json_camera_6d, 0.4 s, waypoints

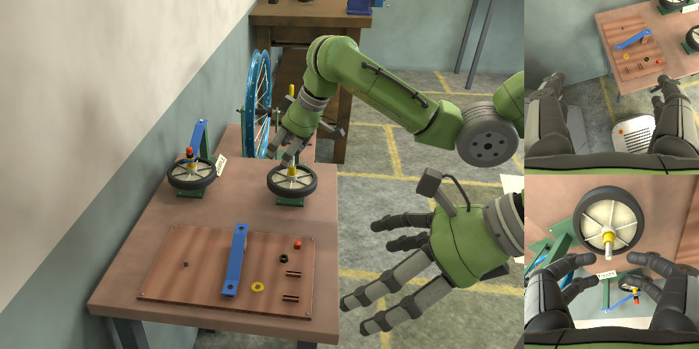R 50 -43 887, -32 67 67, -47 50 -72, 37, tips 18 -26 131, 18 27 131, -18 26 131, -18 -27 131. L 141 120 490, -65 43 63, 44 -47 77, 126, tips 18 74 147, 18 -74 147, -18 -74 147, -18 74 147. Base. Camera 1333, -1 -83 -56
{"right": {"position": [0.050, -0.043, 0.887], "rotation": [0.822, 0.547, -0.158, -0.474, 0.503, -0.723], "gripper": 0.037, "thumb": [0.018, -0.026, 0.131], "index": [0.018, 0.027, 0.131], "middle": [-0.018, 0.026, 0.131], "ring": [-0.018, -0.027, 0.131]}, "left": {"position": [0.141, 0.120, 0.490], "rotation": [-0.624, -0.773, -0.114, 0.440, -0.468, 0.767], "gripper": 0.126, "thumb": [0.018, 0.074, 0.147], "index": [0.018, -0.074, 0.147], "middle": [-0.018, -0.074, 0.147], "ring": [-0.018, 0.074, 0.147]}, "base": [0.000, 0.000, 0.000]}

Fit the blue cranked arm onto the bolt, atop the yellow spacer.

{"right": {"position": [0.038, -0.056, 0.846], "rotation": [0.705, 0.646, -0.294, -0.657, 0.439, -0.613], "gripper": 0.038, "thumb": [0.018, -0.027, 0.131], "index": [0.018, 0.027, 0.131], "middle": [-0.018, 0.027, 0.131], "ring": [-0.018, -0.027, 0.131]}, "left": {"position": [0.141, 0.120, 0.490], "rotation": [-0.623, -0.774, -0.115, 0.440, -0.467, 0.767], "gripper": 0.126, "thumb": [0.018, 0.074, 0.147], "index": [0.018, -0.074, 0.147], "middle": [-0.018, -0.074, 0.147], "ring": [-0.018, 0.074, 0.147]}, "base": [0.000, 0.000, 0.000]}
